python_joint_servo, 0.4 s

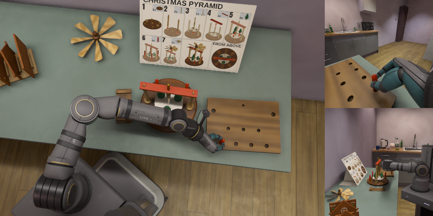R joints 58 87 -76 91 51 26 103, -234 -496 62, -36 -61 -71, -87 50 0, 4, tips 13 27 105, 13 50 106, 5 37 56. Torso joints 594. Base. Camera -192 -213 1192, 18 -20 -96, -76 -65 -1
arm.servo_j([1.016, 1.523, -1.323, 1.587, 0.887, 0.454, 1.800])
arm.gripper.move(0.004)
arm.move_thumb(0.013, 0.027, 0.105)
arm.move_index(0.013, 0.050, 0.106)
arm.move_middle(0.005, 0.037, 0.056)
torso.move(0.594)
base.move(0.000, 0.000, 0.000)

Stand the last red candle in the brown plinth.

arm.servo_j([0.996, 1.475, -1.350, 1.619, 0.876, 0.471, 1.765])
arm.gripper.move(0.000)
arm.move_thumb(0.014, 0.032, 0.104)
arm.move_index(0.014, 0.045, 0.104)
